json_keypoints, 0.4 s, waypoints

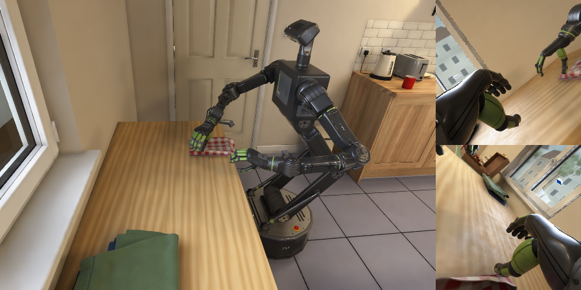R 550 169 861, 35 36 -86, 41 77 49, 69, tips 15 5 124, 21 89 125, 4 89 125, -13 90 122, -27 88 110. L 412 383 913, 67 -33 -66, -60 29 -75, 54, tips 15 -12 124, 21 -82 125, 4 -82 125, -13 -82 121, -28 -84 109. Base. Camera 690 1320 1574, -17 -85 -51, -99 16 5
{"right": {"points": [507.7, 125.9, 964.7, 531.6, 135.2, 839.3, 568.5, 203.5, 882.9], "thumb": [14.6, 4.9, 124.3], "index": [21.1, 88.9, 125.1], "middle": [3.7, 88.9, 125.1], "ring": [-12.5, 89.5, 121.6], "little": [-27.1, 87.9, 109.5]}, "left": {"points": [331.6, 422.9, 992.6, 389.9, 394.2, 885.0, 434.5, 372.7, 940.7], "thumb": [15.0, -12.2, 124.2], "index": [21.3, -81.7, 125.1], "middle": [4.0, -81.6, 125.2], "ring": [-12.9, -82.0, 121.5], "little": [-28.1, -84.2, 109.3]}, "base": [0.0, 0.0, 0.000]}

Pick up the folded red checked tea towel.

{"right": {"points": [445.9, 112.7, 987.0, 478.4, 130.4, 864.4, 521.1, 188.8, 916.6], "thumb": [14.6, 4.6, 124.3], "index": [21.0, 88.7, 125.1], "middle": [3.8, 88.3, 125.1], "ring": [-12.5, 89.0, 121.6], "little": [-27.9, 91.5, 108.1]}, "left": {"points": [331.3, 422.8, 992.6, 389.6, 394.2, 885.0, 434.3, 372.7, 940.9], "thumb": [15.2, -12.7, 124.1], "index": [21.3, -81.9, 125.1], "middle": [4.0, -81.8, 125.3], "ring": [-12.8, -81.4, 121.5], "little": [-27.9, -83.4, 109.2]}, "base": [-0.1, 0.0, 0.000]}
